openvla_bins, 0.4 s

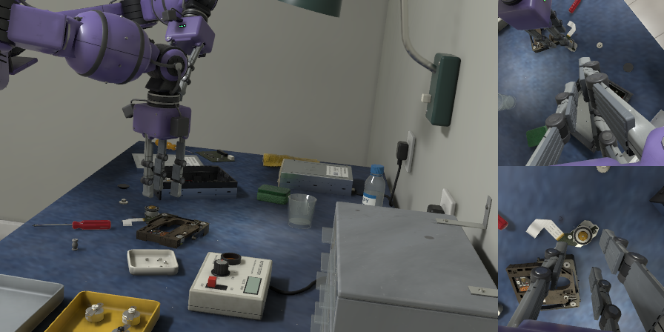R -185 38 1393, -9 97 24, 64 -13 75, 38. L -161 -182 1563, -18 92 -36, -91 -1 42, 10. Camera 1221, 9 -97 -24

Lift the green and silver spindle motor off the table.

127 137 130 128 128 128 75 128 128 128 120 113 136 20
